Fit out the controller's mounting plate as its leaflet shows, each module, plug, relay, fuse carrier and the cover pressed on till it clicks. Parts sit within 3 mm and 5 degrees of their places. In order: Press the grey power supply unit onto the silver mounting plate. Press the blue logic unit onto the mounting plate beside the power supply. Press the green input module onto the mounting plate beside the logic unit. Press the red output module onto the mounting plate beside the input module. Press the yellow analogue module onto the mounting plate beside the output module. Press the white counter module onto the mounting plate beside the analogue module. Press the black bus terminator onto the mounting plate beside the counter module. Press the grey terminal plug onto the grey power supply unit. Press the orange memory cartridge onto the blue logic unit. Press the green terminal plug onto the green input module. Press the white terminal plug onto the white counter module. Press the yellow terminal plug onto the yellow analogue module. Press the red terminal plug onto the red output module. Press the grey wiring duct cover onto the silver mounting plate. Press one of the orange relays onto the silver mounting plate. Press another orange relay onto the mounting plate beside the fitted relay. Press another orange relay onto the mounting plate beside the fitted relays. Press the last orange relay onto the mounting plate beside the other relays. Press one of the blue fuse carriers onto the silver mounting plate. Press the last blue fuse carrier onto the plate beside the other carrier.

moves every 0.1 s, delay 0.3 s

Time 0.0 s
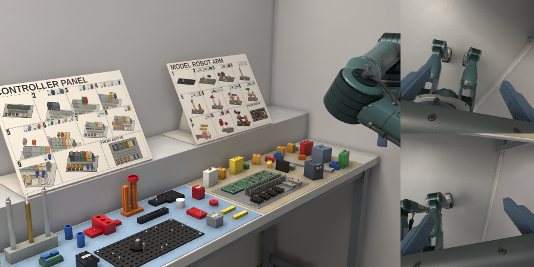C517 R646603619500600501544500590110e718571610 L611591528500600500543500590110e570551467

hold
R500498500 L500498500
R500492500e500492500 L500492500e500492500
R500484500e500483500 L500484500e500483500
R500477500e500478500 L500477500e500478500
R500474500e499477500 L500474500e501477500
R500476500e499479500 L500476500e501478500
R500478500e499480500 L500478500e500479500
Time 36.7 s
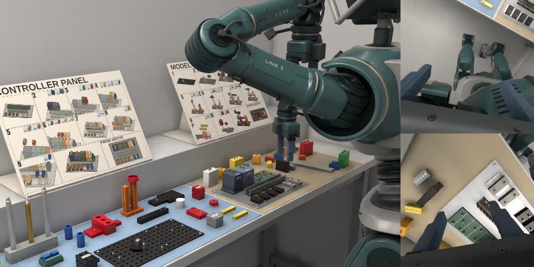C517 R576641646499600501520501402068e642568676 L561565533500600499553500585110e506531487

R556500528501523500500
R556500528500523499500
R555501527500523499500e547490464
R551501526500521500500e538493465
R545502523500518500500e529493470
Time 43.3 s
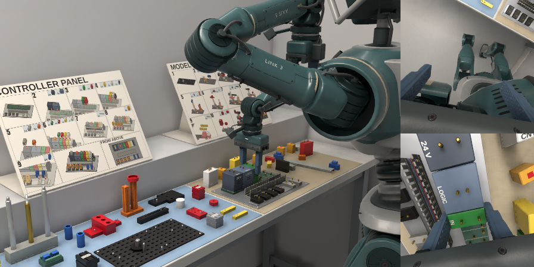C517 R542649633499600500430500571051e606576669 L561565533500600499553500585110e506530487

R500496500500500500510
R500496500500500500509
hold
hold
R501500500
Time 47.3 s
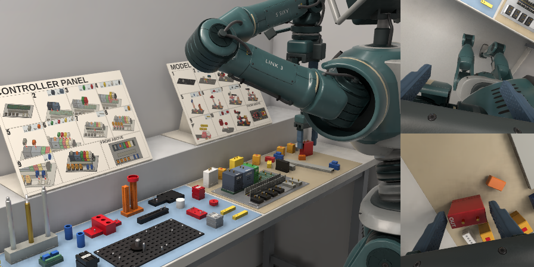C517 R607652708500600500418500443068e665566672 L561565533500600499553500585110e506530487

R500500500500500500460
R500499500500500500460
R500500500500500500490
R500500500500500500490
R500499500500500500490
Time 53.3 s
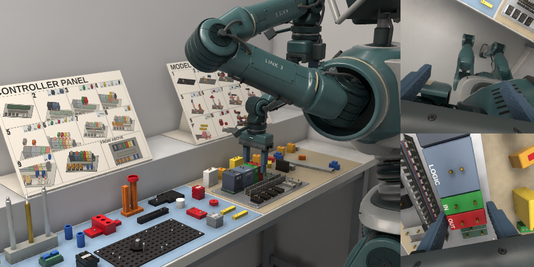C517 R547649637499600499430500571060e611575671 L561565533500600499553500585110e506530487

R498490503500484499500
R497498504500473500500
R496500506500461500500
R495500507500453500500e498494500
R495500507500450500500
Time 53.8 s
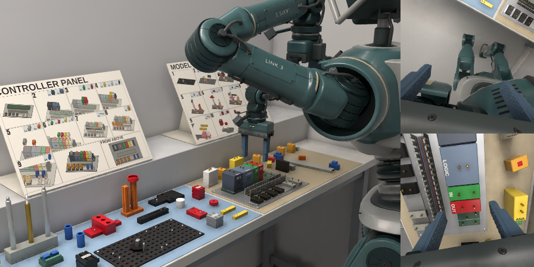C517 R546640638499600500415500553068e611570672 L561565533500600499553500585110e506530487

R496500508500449500500
R496501508500449500500
R495500508500450500500
R495500508500450500500
R495500508500450500500
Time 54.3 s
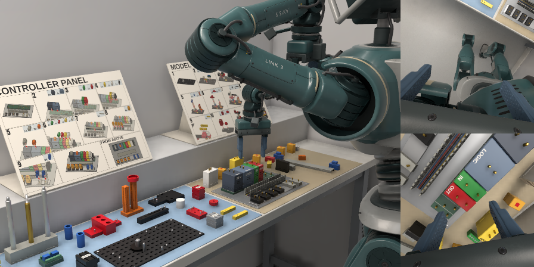C517 R544640642500600499404500473068e611569672 L561565533500600499553500585110e506530487

R495500508500449500500e496496499
R495500509500449500500e496495499
R495500509500449500500e496495499
R495500508500450500500e497499499
R494500508500450500500e498501499
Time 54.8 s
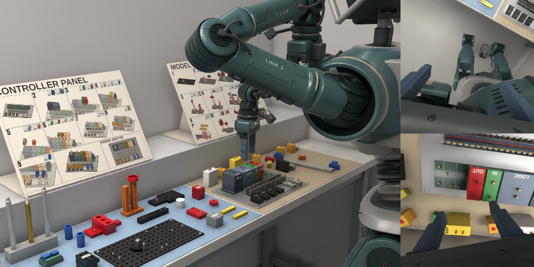C517 R541640647500600499476499403068e609567671 L561565533500600499553500585110e506530487

R495500508500450500500e497498499
R495500508500449500500
R495500508500449500500
R494500508500450500500
R494500508500450500500
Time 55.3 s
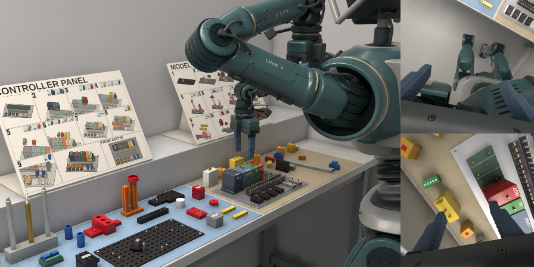C517 R538640651501600500557500418068e608566671 L561565533500600499553500585110e506530487

R494500508500449500500
R495500507500449500500
R495500507500450500500
R495501508500452500500
R495503507500455500500
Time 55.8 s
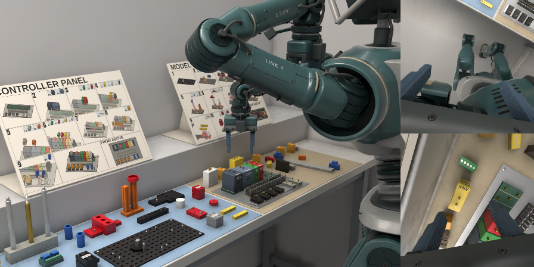C517 R535640655500600500600500499068e606567670 L561565533500600499553500585110e506530487

R496506505500465500500e495499498
R498509503500479500500
R499508502500490500500
hold
hold
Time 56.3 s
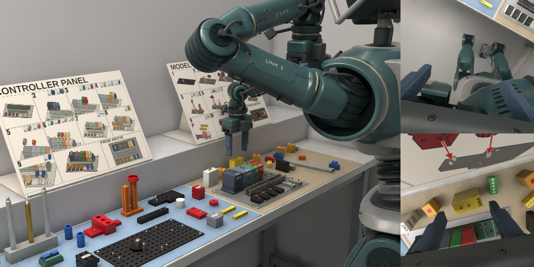C517 R533642659500600500572500570068e604567669 L561565533500600499553500585110e506530487

hold
R500505500
R500510500
R500516500
R500519500
R500518500
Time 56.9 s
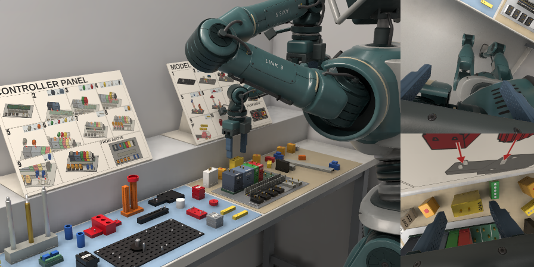C517 R533644659500600500568500573068e604568669 L561565533500600499553500585110e506530487

R500514500
R500508500
R500503499499500501460
R500501500500500501460
R500500500500500500460
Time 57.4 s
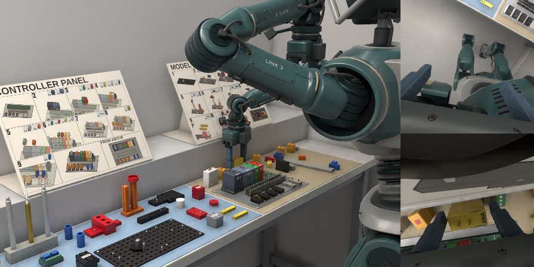C517 R533653659500600500568500573068e602573668 L561565533500600499553500585110e506530487

R500500500500500499460
R500500500500500500490
R500500500500500500490
R500499500500500500490
R500493500
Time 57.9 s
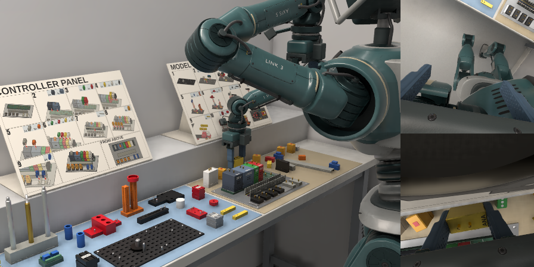C517 R533654659500600500568500573051e602573668 L561565533500600499553500585110e506530487

R501484499500502500500
R504470496500510500500
R508460494500519500500
R513462490500531500500
R517471486500541500500
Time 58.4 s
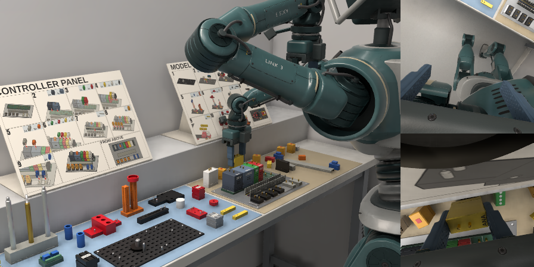C517 R533651659500600500569500573051e603571668 L561565533500600499553500585110e506530487

R519485484500545499500
R520495484499547499500e511496504
R520500483499548500500e512498504
R519500483500548500500e512498504
R518500484500545500500
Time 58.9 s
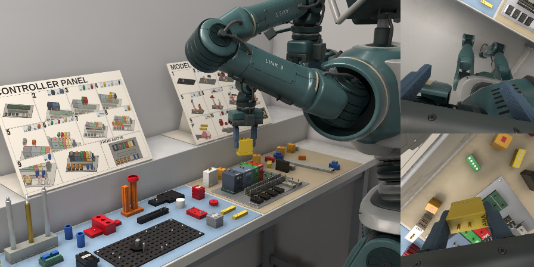C517 R541634651500600500599500511051e612563673 L561565533500600499553500585110e506530487

R516500487500539500500
R511500491500527500500
R506502495500516500500
R503510497
R501518499
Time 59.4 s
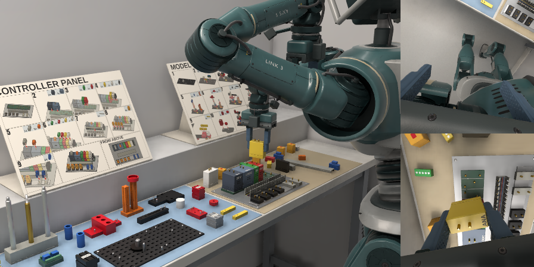C517 R550634644500600500580500440051e617563674 L561565533500600499553500585110e506531487

R500525500
R499528500
R500522500
R500512500500501500500
R500505500
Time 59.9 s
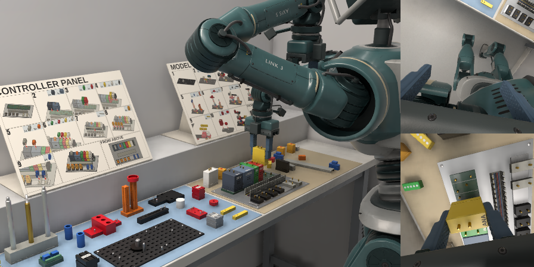C517 R552641642500600500571500429051e617567674 L561565533500600499553500585110e506530487

hold
hold
hold
R499500499
R498501498
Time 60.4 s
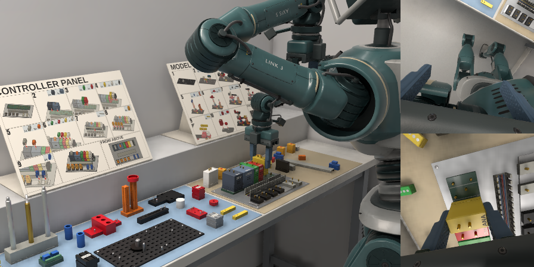C517 R552648642500600500570500429051e616570673 L561565533500600499553500585110e506530487

R498502498
R499502499
R500504500
R500507500
R500508500
R500508500
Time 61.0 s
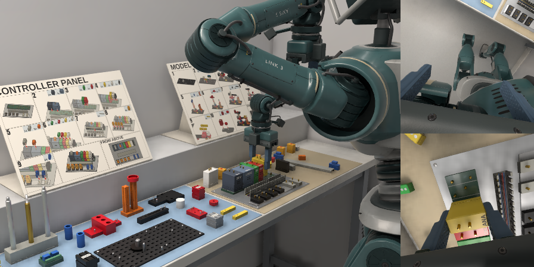C517 R551649642500600500570500429051e615571673 L561565533500600499553500585110e506530487

R500508500
R500510500
R500511500499499500500
R500509500
R500503500
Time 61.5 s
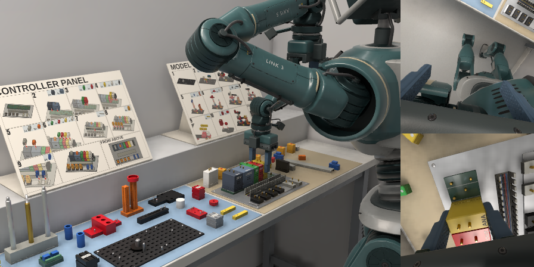C517 R552651642500600501570500429051e614572673 L562565533500600500553500585110e506530487

R500497500
R500496499
hold
hold
hold
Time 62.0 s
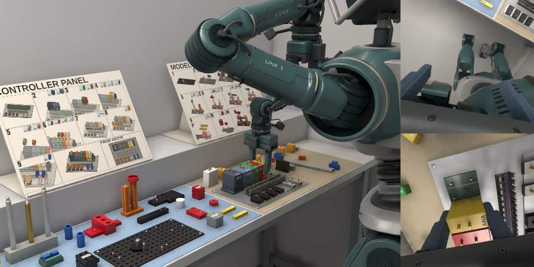C517 R552651642500600500570500429051e615572673 L561565533500600499553500585110e506531487

R500496499499500500510
R500496499499500500509e498494500
Re499496500
R500501501
R500499501
R501492500
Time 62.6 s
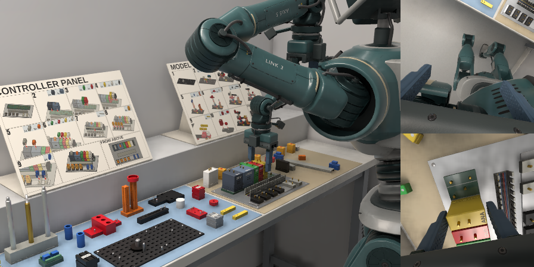C517 R551650642500600500570500429060e614570673 L561565533500600499553500585110e506530487

R501484500501500500500
R500478500
R498475500500497500508
R491483498500489500500
R482495495500480499500
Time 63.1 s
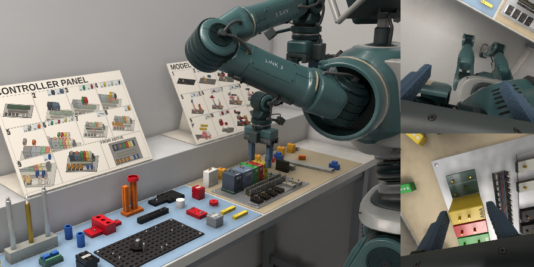C517 R552645642500600500570500429060e615569673 L561565533500600499553500585110e506530487

R470500491500468499500
R462500489500458500500
R457500488500453501500
R456501488500451500500
R456501488500451500500
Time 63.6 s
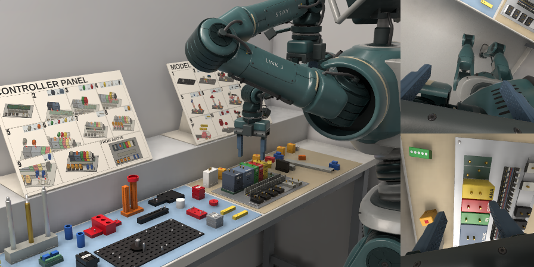C517 R541640639501600500592499461068e608566671 L561565533500600499553501585110e506530487

R457500487500451500500
R460502488500454501500
R465505490500460501500
R477508493500473501500
R488509496500486501500
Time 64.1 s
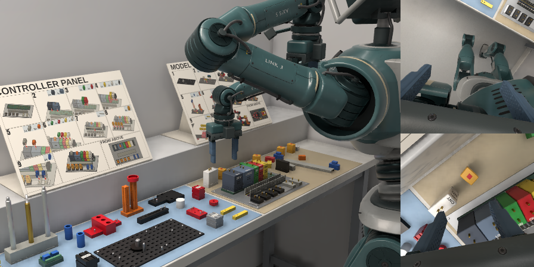C517 R518640632501600500587499549068e588568659 L561565533500600499553501585110e506530487

R495507500500495500500
R499503500500499500500
hold
hold
R500504501
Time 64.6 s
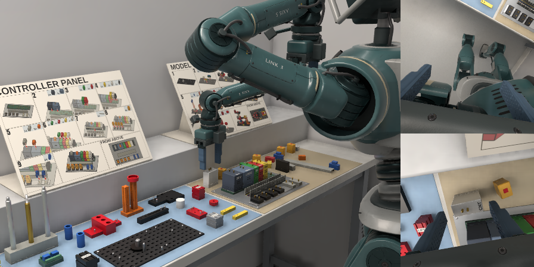C517 R509644629500600500565500576068e579571649 L561565533500600499553500585110e506530487

R500509500
R500516500
R500519500
R500517500
R500514500
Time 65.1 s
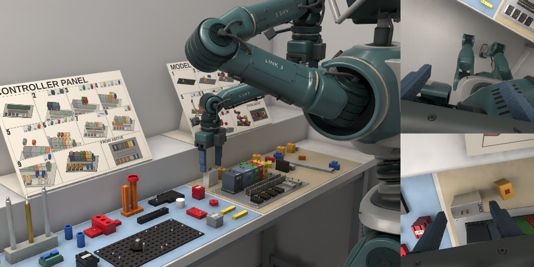C517 R509646629500600500565500576068e579572649 L561565533500600499553500585110e506530487

R500508500
R500504500500499500460
R500501500500499500460
R500500500500500500460
R500500500500500500460
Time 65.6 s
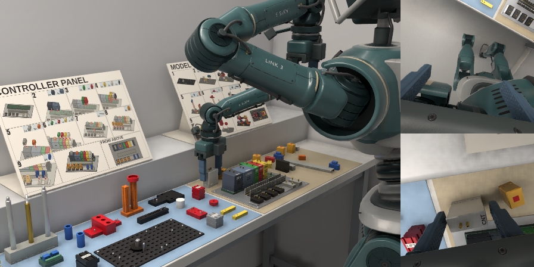C517 R509654630500600500565500576068e578576648 L561565533500600499553500585110e506530487

R500500500500500500460
R500500500500500500490
R500499500500500500490
R500493500500501500490
R502484501500502500500
R509471503500509500500
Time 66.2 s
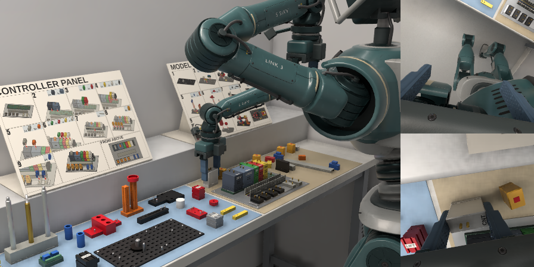C517 R509654630500600500565500576051e578577647 L561565533500600499553500585110e506530487

R518461507500518500500e515474522
R530460511500529500500
R541467515500540500500
R546481517499545499500
R547493517499547499500
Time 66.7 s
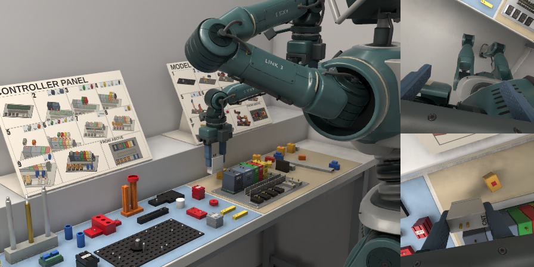C517 R517638632499600500583501556051e586566657 L561565533500600499553500585110e506530487

R547499518500548499500
R547500518500547499500
R546500517500546500500
R542501515500542500500
R532502511500531499500
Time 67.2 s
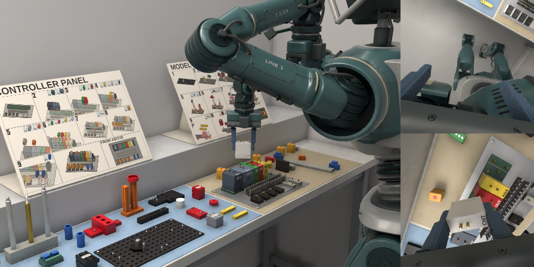C517 R542633642500600500596500473051e609563671 L561565533500600499553500585110e506530487

R520504507500520499500e518497504
R509512503500510500500e507501501
R502521501500503500500
R500528500
R500529500
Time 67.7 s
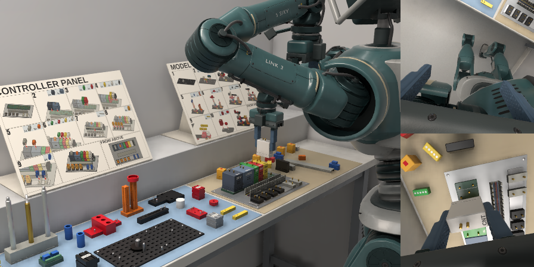C517 R556634647500600500571500430051e623562675 L561565533500600499553500585110e506530487

R500521500
R500511500
R500504500
hold
hold
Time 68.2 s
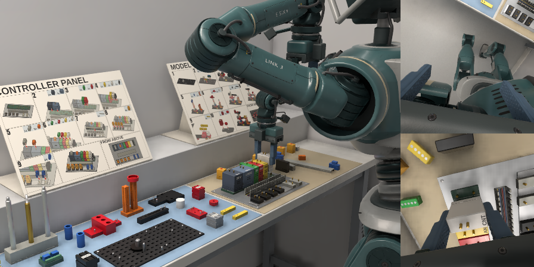C517 R557647647500600500570500429051e622568675 L561565533500600499553500585110e506530487

R499501499
R498502497
R498503498
R498503499
R499504499
R500506499
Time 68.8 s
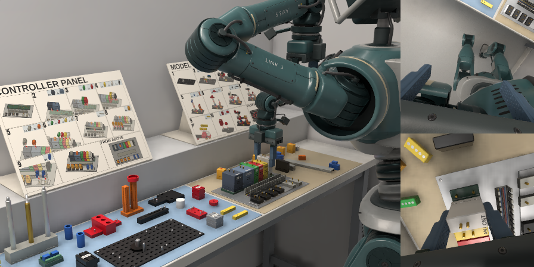C517 R556648646500600500571500429051e621569675 L561565533500600499553500585110e506530487

R500507500
R500508500
R500508500
R500511500
R500512500499500500500
